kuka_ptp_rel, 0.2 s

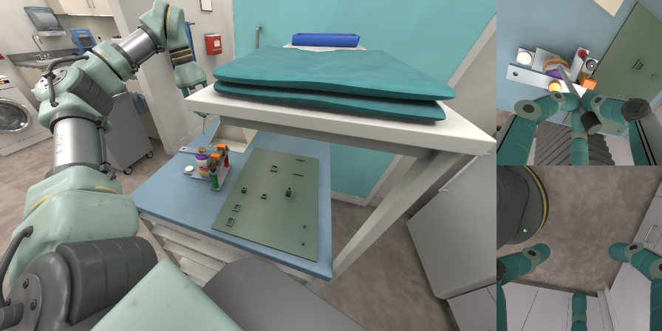R joints 85 103 -78 139 -122 115 -90, 233 -440 57, 0 0 -100, -3 -100 0, 70, tips 0 -43 147, 38 22 147, -37 21 147. L joints 128 65 -104 73 -121 135 -54, 466 485 250, 9 -19 -98, 96 -25 14, 5, tips 0 11 146, 8 -5 145, -10 -6 146. Torso joints 307. Base. Head 34 40. Camera 94 48 482, 63 43 -65, 56 -83 0

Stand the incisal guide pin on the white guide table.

R: PTP_REL {A1 -0.04, A2 -0.11, A3 -0.03, A4 -0.12, A5 -0.03, A6 -0.01, A7 -0.01}
R: GRIP(70.4)
L: PTP_REL {A1 2.65, A2 7.20, A3 -0.08, A4 -1.37, A5 0.56, A6 2.88, A7 -2.50}
L: GRIP(1.7)
L: SET_index({index_x 2.0, index_y -0.2, index_z 0.2})
